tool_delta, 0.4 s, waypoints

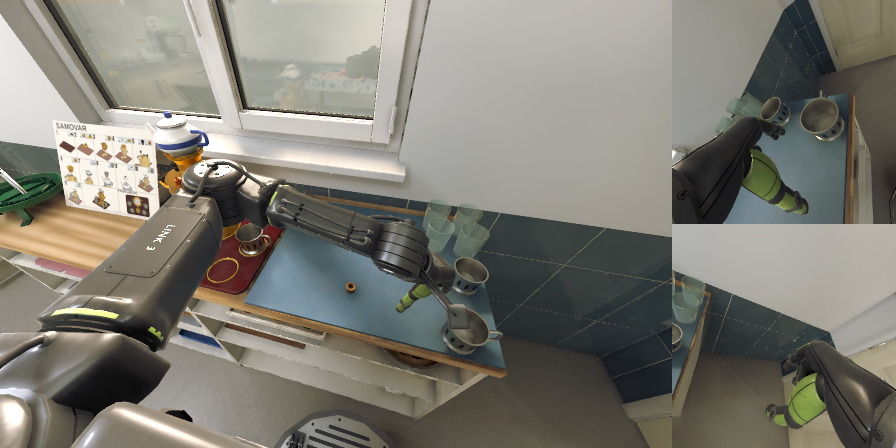R 505 242 119, 1 100 -1, 68 0 73, 38, tips 15 10 124, 15 84 125, 6 43 74, -10 40 66, -22 39 60. L 183 441 251, -3 100 4, -90 -1 -44, 96, tips 15 11 123, 24 -104 125, 7 -104 125, -10 -40 66, -21 -39 59. Base. Head 14 43. Camera 544, 0 68 73, 100 0 0

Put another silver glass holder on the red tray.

R500500500500500500501t500500500i500500500m500500500r500500500l500500500 L582440501501505507500i500500501m500500500r500500500l500500500 B500500500 E500500
